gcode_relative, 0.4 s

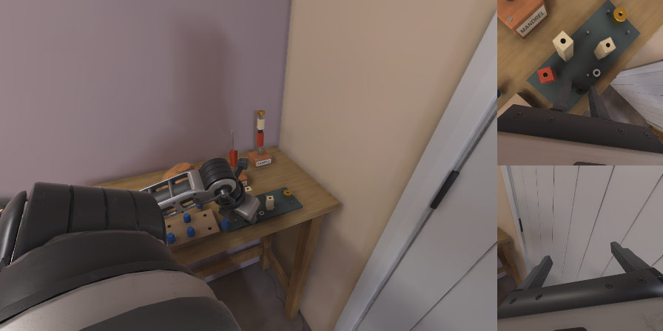R 338 -377 381, 92 35 -18, 39 -81 43, 110. L 324 417 29, 42 16 -89, 35 -94 -1, 32. Base. Head 55 33. Camera 91 73 465, 48 68 -55, 82 -57 0

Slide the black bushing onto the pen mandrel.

T2 G91 G1 X-0.1 Y0.0 Z-2.3
